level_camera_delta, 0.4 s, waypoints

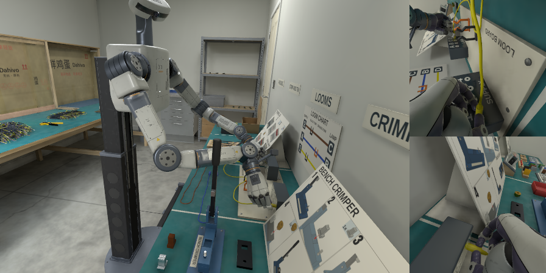R 265 492 689, 44 89 -7, -16 0 -99, 0, tips 19 36 107, 19 56 108, 7 46 62, -10 43 56, -22 42 51. L 350 484 1073, 79 60 -13, 17 0 99, 0, tips 19 -36 106, 19 -58 109, 7 -45 63, -10 -43 56, -22 -42 51. Base. Camera 1333, 1 31 95, 100 -4 0

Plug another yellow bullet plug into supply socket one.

R500500500500500500508t499494501i499506500m500500501r500500500l500500500 L501500500500500500508t500506501i499495500m500500500r500500500l500500500 B500500500
